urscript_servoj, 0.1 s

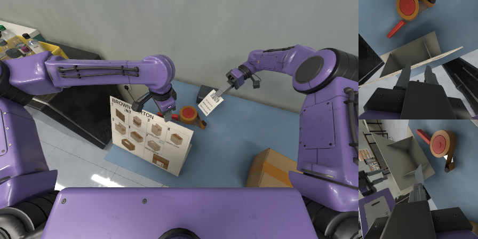R joints 112 14 6 59 67 -112 -11, 541 -188 258, -42 71 -56, 28 -49 -83, 0. L joints 109 33 79 116 -46 -99 51, 400 56 304, 0 0 -100, -86 -50 0, 36. Torso joints 837. Base. Head 0 60. Camera 117 0 756, 50 0 -87, 0 -100 0
servoj([1.9578, 0.2517, 0.1060, 1.0305, 1.1611, -1.9517, -0.1900]) # right
rq_move(254) # right
servoj([1.8960, 0.5751, 1.3748, 2.0271, -0.8055, -1.7279, 0.8954]) # left
rq_move(157) # left
set_torso([0.837])
set_base([0.000, 0.000, 0.0000])
set_head([0.0000, 1.0497])

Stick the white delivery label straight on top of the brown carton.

servoj([1.9609, 0.2537, 0.1043, 1.0351, 1.1599, -1.9507, -0.1928]) # right
rq_move(255) # right
servoj([1.8969, 0.5744, 1.3748, 2.0283, -0.8056, -1.7278, 0.8970]) # left
set_base([-0.002, 0.000, -0.1171])
